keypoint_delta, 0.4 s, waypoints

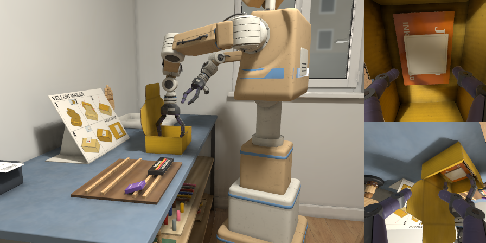R 22 172 1525, -56 74 -36, 55 0 -84, 44, tips 0 -30 146, 0 30 147. L -57 303 1309, -1 100 0, -98 -1 20, 87, tips 0 53 146, 0 -51 147. Base. Camera 362, 0 18 98, 100 1 0

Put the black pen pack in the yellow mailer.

R500500499497500505502500498t500500500i500501499 L490452422496500501504500499t500499500i500499500 B500500500
